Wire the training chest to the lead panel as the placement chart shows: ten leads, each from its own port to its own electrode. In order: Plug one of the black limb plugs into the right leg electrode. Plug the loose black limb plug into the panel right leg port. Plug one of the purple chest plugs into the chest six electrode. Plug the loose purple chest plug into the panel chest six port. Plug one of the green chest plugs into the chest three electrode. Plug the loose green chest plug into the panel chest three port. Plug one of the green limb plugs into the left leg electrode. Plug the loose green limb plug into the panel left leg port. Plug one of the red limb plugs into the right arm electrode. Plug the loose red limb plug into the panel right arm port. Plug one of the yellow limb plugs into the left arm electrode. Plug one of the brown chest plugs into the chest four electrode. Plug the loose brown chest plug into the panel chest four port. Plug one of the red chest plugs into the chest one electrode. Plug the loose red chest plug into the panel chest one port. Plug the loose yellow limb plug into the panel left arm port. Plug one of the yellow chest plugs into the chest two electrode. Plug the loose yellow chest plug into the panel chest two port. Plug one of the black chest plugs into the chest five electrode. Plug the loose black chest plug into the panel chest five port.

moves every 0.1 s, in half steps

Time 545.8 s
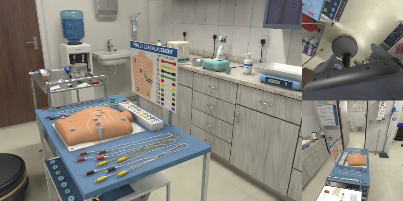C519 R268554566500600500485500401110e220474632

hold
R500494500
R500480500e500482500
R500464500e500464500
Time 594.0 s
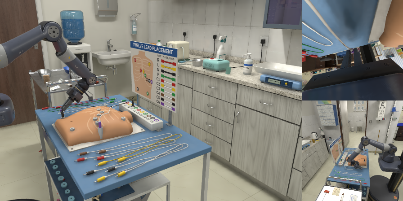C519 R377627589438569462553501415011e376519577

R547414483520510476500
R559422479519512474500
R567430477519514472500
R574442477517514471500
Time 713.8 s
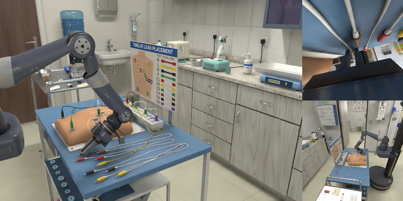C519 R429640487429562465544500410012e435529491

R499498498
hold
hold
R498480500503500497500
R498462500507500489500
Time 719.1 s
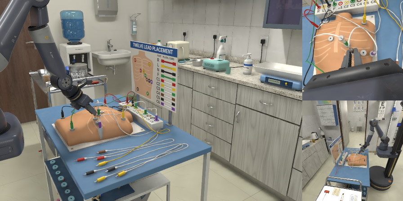C519 R434614533542579545572500431010e398485495

R502506500
R500508500
hold
hold
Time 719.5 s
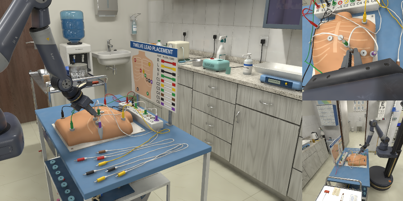C519 R434615534542579545572500431010e398486496

R500500498
hold
R500502498
R500512498
R499520496
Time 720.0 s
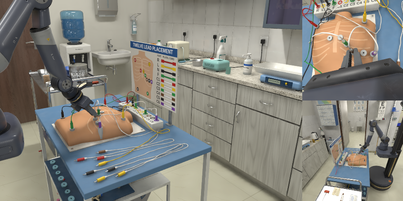C519 R434616534543579545572500431010e399486497

R499522496
R499522496
hold
R500516498
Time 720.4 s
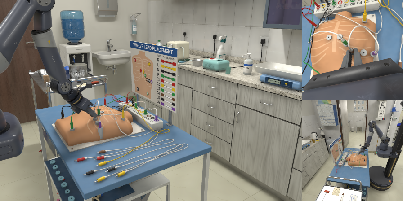C519 R434617534544577546572500431010e400488498

R500508498
R499498498
hold
R499496496
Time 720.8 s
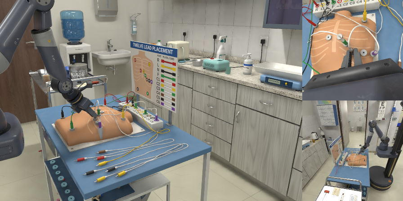C519 R434617534543579545572500431010e400488497

hold
hold
R499496496500500500511
hold
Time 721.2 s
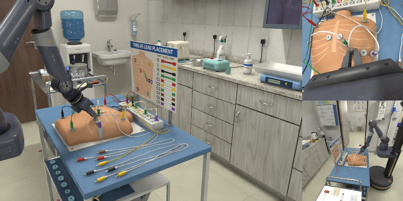C519 R434617534542579545572501431012e400487497

hold
hold
hold
R500500500
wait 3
